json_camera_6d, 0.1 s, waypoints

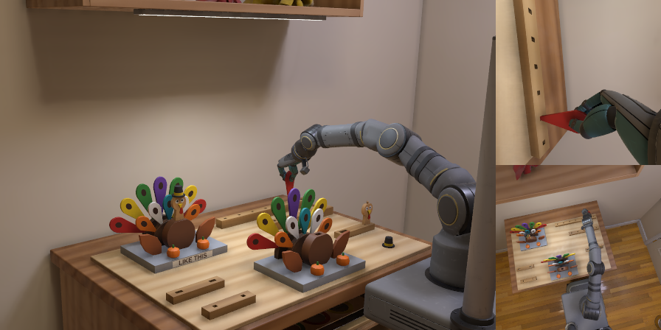R 138 44 1844, 24 70 67, -87 -16 47, 0, tips 15 39 102, 19 54 108, 4 49 106. Base. Camera 1464, 2 -97 -23
{"arm": {"position": [0.138, 0.044, 1.844], "rotation": [-0.436, 0.696, -0.570, -0.868, -0.159, 0.470], "gripper": 0.000, "thumb": [0.015, 0.039, 0.102], "index": [0.019, 0.054, 0.108], "middle": [0.004, 0.049, 0.106]}, "base": [0.000, 0.000, 0.000]}

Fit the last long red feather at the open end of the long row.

{"arm": {"position": [0.138, -0.006, 1.825], "rotation": [-0.438, 0.692, -0.575, -0.869, -0.163, 0.466], "gripper": 0.000, "thumb": [0.015, 0.056, 0.093], "index": [0.018, 0.046, 0.106], "middle": [0.004, 0.040, 0.102]}, "base": [0.000, 0.001, 0.000]}
